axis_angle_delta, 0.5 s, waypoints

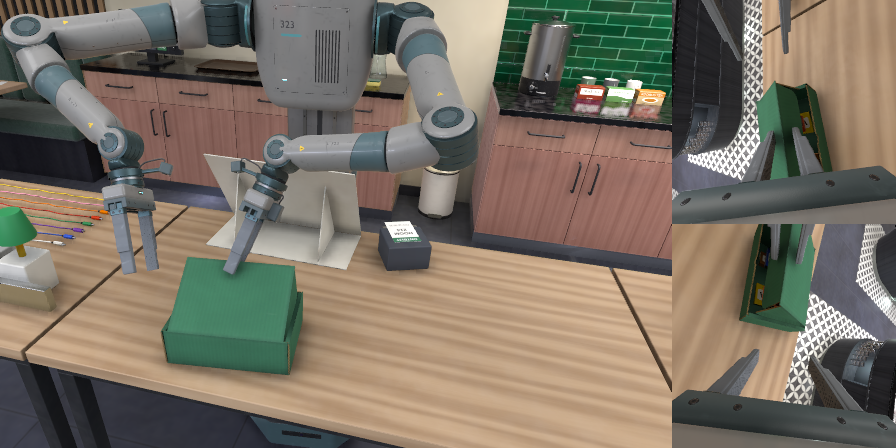R 572 -288 160, 48 26 -83, 86 1 50, 90. L 544 -99 162, 46 -34 -82, -87 0 -49, 32. Base. Camera 1335 182 724, -87 -7 -48, -11 99 4

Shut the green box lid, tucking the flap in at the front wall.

right position: 0.0 0.0 0.0
left position: -1.8 -0.1 -3.3; rotation: 0.15 -0.98 0.13 9.0; gripper: 6.6
base: 0.0 0.0 0.0
